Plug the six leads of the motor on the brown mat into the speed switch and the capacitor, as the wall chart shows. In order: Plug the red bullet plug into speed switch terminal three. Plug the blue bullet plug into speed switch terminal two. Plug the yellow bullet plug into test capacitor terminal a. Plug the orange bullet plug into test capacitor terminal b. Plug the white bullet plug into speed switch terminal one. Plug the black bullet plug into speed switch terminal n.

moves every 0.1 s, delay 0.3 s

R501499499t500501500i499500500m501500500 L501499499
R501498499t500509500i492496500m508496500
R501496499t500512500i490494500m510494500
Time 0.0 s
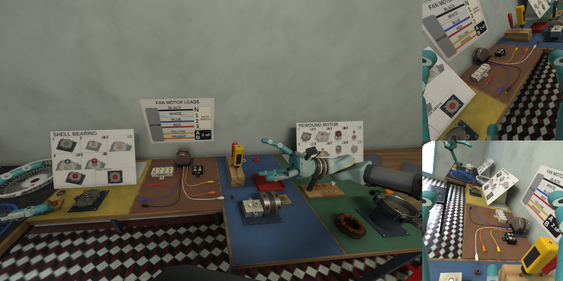C531 R549586347402507516517516597142t500418647i571541647m429541647e630556276 L386584312566525570575479437142t500582647i571459647m429459647e374613223 E510531

Rt500511500i491494500m509494500
Rt500508499i491495499m509495499 L500498498
Rt500506500i491495500m509495500
Rt500505500i491495500m509495500
Rt500506500i490494500m510494500
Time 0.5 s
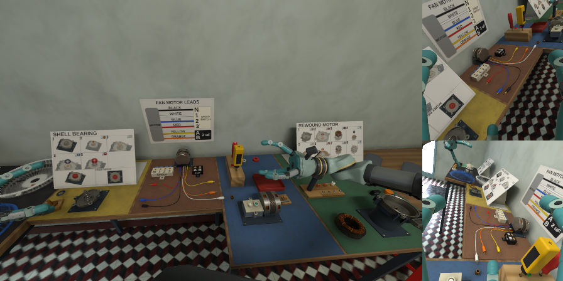C531 R549586347402507516517516597123t500431647i560535647m440535647e630555276 L386585312566525570575479437142t500582647i571459647m429459647e374613223 E510531

Rt500507500i490494500m510494500
Rt500508500i490494500m510494500
Rt500508500i490494500m510494500
R501498498t500508500i490494500m510494500
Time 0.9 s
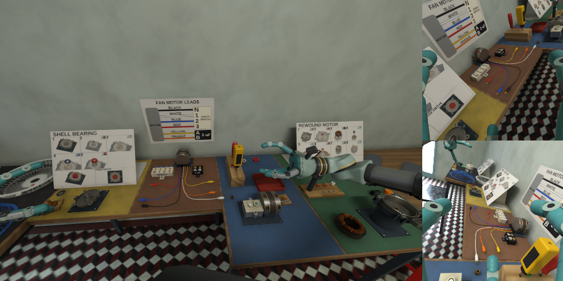C531 R549585347402507516517516597101t500438647i549528647m451528647e630555276 L386584312566525570575479437142t500582647i571459647m429459647e374613223 E510531

R501497497t500508500i490494500m510494500
Rt500508500i489494500m511494500
Rt500511500i489494500m511494500
Rt500512500i489494500m511494500
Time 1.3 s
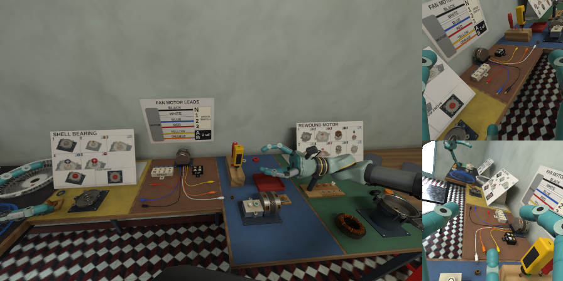C531 R549585347402507516517516597076t500448647i537521647m463521647e630555275 L386584312566525570575479437142t500582647i571459647m429459647e374613223 E510531

Rt500512500i489494500m511494500
Rt500512500i495497500m505497500
Rt500512500i495497500m505497500
R500495499t500513500e499497502 L501495499e500496501
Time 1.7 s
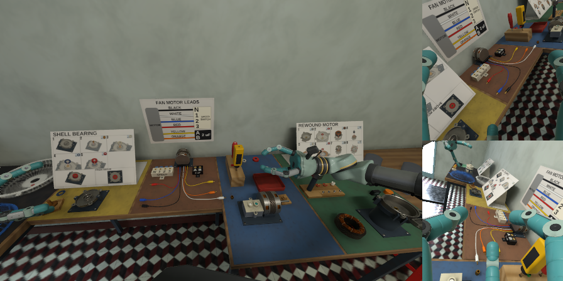C531 R549585346402507516517516597049t500461647i525515647m475515647e630555275 L386584312566525570575479437142t500582647i571459647m429459647e374613223 E510531

R500488499t500506498i490494496m510494496e499490502 L501488499e500489501
R500478499t500502500i499499500m501499500e499480501 L501478499e499480502
R501469498t500502500i501500500m499500500e499473501 L501469499e498473503
R501466498e500470500 L501465499e497469503
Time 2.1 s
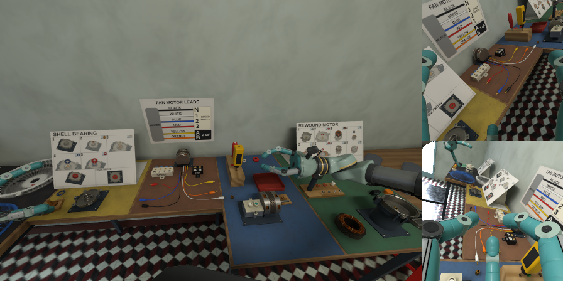C531 R549585346402507516517516597029t500476647i519511647m481511647e630555275 L386584312566525570575479437142t500582647i571459647m429459647e374612223 E510531

R501468498e499471501 L501467499e498470502
R500470499e499472501 L500469499e499471501
R500471499e499473502 L500471499e500472501
R500471499e499472502 L500471499e500472501
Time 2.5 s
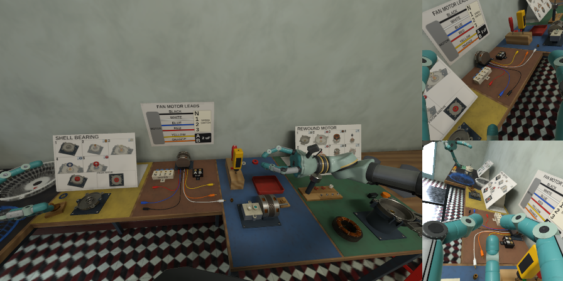C531 R549583346402507516517516597026t500478647i518510646m482510646e630553275 L386583312566525570575479437142t500582647i571459647m429459647e374611223 E510531

R501472499e499473502 L501472498e501472500
R501478498e499476503 L501477498e503475498
R501486498
hold
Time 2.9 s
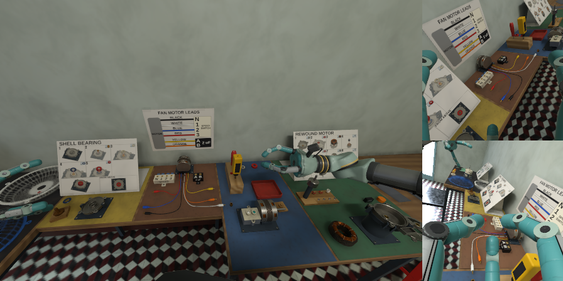C531 R549583346402507516517516597026t500479646i518510647m482510647e630553275 L386583312566525570575479437142t500582647i571459647m429459647e374611223 E510531

hold
hold
hold
R500497499
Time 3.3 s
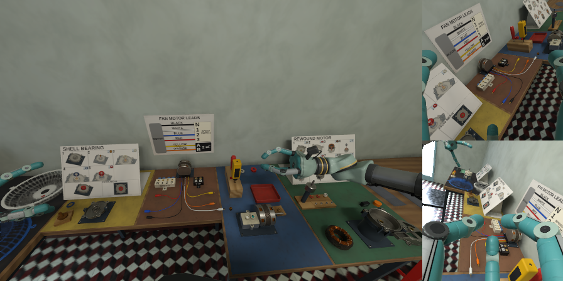C531 R549586346402507516517516597026t500479646i518510647m482510647e630556275 L386585312566525570575479437142t500582647i571459647m429459647e375613223 E510531

hold
B500502501
B501508502
B502516505
B502525508
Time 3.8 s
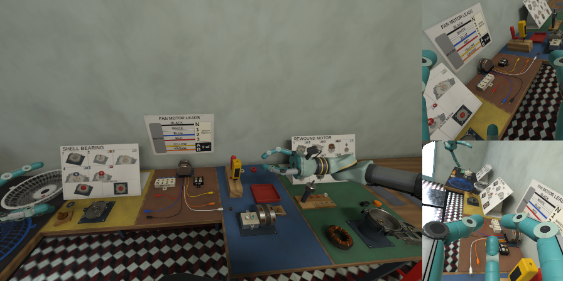C531 R549585346402507516517516597026t500479646i518510647m482510647e630555275 L386585312566525570575479437142t500582647i571459647m429459647e374613223 E510531

B503534511
B504542513
B504549515
B504555517
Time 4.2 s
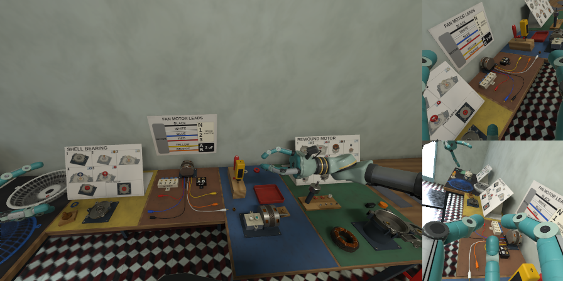C531 R548585346402507516517516597026t500479646i518510647m482510647e626555277 L385584312566526570575480437142t500582647i571459647m429459647e370613223 E510531

B505560519
B506564520
B506567521
B505569521
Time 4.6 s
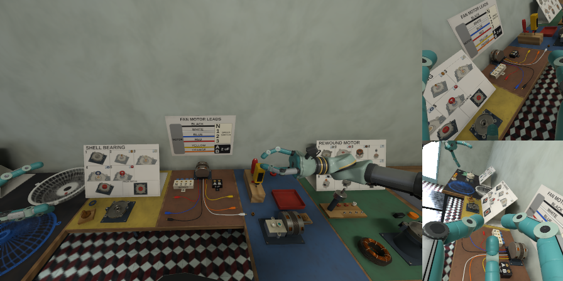C531 R548585346402507516517516597026t500479646i518510647m482510647e626555277 L386584312566525570575479437142t500582647i571459647m429459647e371613223 E510531

B505570522
B505569521
B506566521
B505563519
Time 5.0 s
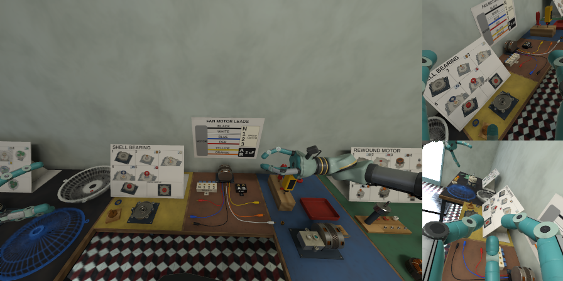C531 R549585346402507516517516597026t500479646i518510647m482510647e626555277 L386584312566525570575479437142t500582647i571459647m429459647e371613222 E510531

B505559518
B505553516
B504546515
B503539513
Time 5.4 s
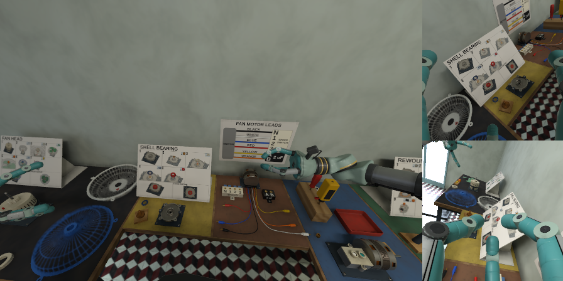C531 R549585346402507516517516597026t500479646i518510647m482510647e628555276 L386585312567525570575479437142t500582647i571459647m429459647e372613222 E510531

B503532510
B503523507
B501514504
hold
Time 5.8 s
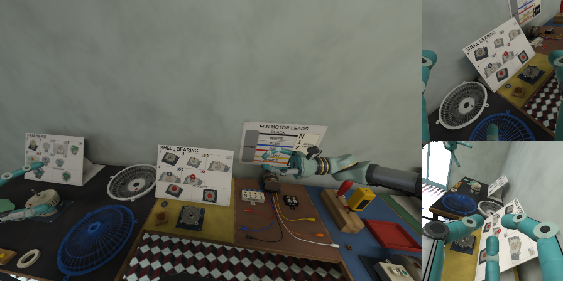C531 R549585346402507516517516597026t500479646i518510647m482510647e630555275 L387585312567525570575479437142t500582647i571459647m429459647e374613222 E510531

hold
hold
hold
hold
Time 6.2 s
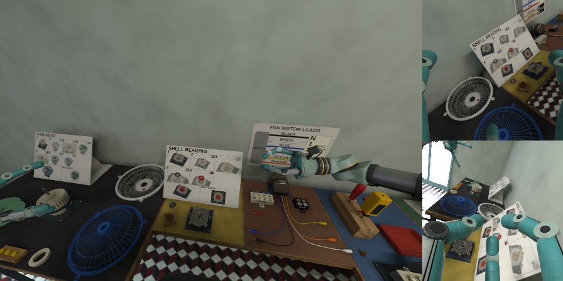C531 R550585346402507516517516597026t500479646i518510647m482510647e632555274 L387585312567525570575479437142t500582647i571459647m429459647e376613222 E510531

hold
hold
hold
hold
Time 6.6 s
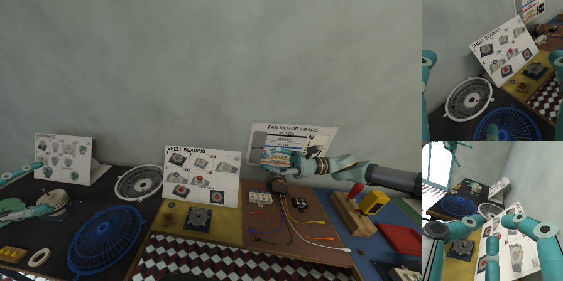C531 R548585346402507516517516597026t500479646i518510647m482510647e630555275 L386584312566525570575479437142t500582647i571459647m429459647e374613223 E510531

hold
E488505
E462515
E427528
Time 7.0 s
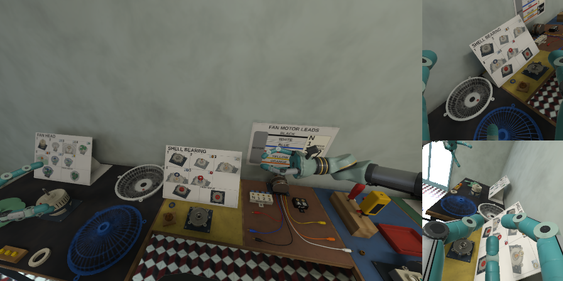C531 R549585346402507516517516597026t500479646i518510647m482510647e630555275 L386584312566525570575479437142t500582647i571459647m429459647e374613223 E510531

E395540
E377547
E377548
E395541
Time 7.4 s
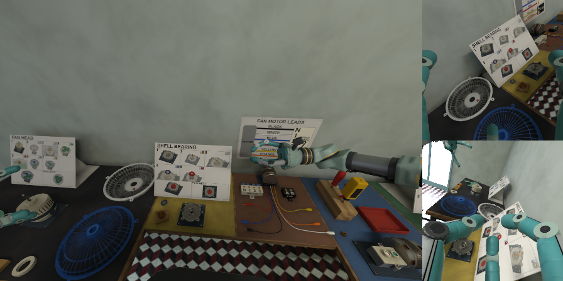C535 R528584353400507499501516599026t500479646i518510647m482510647e621554296 L373583292554525580584479450142t500582647i571459647m429459647e377611202 E500535

E429527
hold
hold
hold
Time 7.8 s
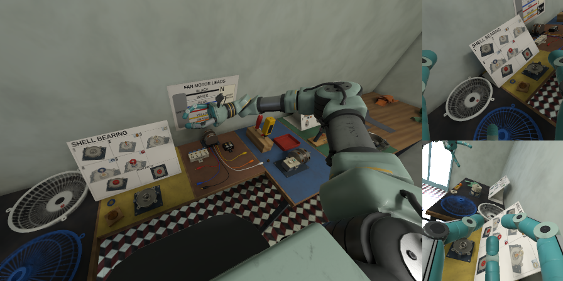C546 R467580352412507453454516588026t500479646i518510647m482510647e575550345 L358579227510525596598479495142t500582647i571459647m429459647e403607148 E472546

hold
hold
hold
hold
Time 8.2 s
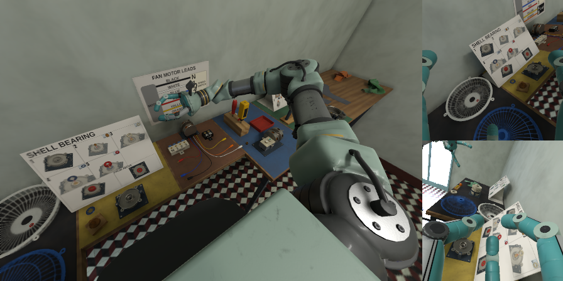C548 R456579349417507445447516583026t500479646i518510647m482510647e564549352 L359578214502525597598479504142t500582647i571459647m429459647e411607140 E467548

R501498500
R499497501500502501500
R497496504499504502500
R494494507498506503500
R491492512498509504500
R488490516497512505500
R487489521496515505500
R486489525495518505500e501507500
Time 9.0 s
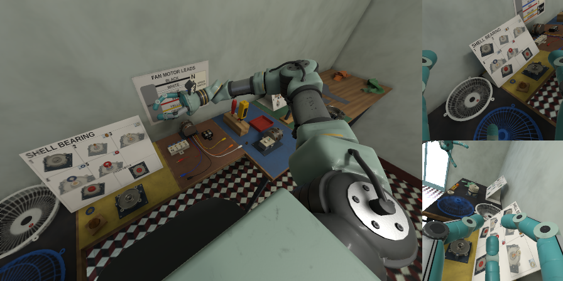C548 R455578351414505449450516585026t500479646i518510647m482510647e565550352 L359578214502525597598479504142t500582647i571459647m429459647e411606140 E467548

R487490530494520504500e501506500
R488492534492522503500e501508500
R490496537491524501500e502511500
R492502539489525499500e505513499
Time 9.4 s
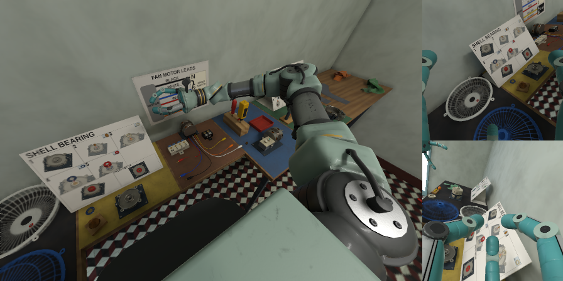C548 R450575358407498463464517592026t500479646i518510647m482510647e565552352 L359578214502525597598479504142t500582647i571459647m429459647e411607140 E467548

R495507540487525496500e504513499
R499514539485524493500e504513499
R503521536483523491500e506514498
R506528530482521488500e506513498
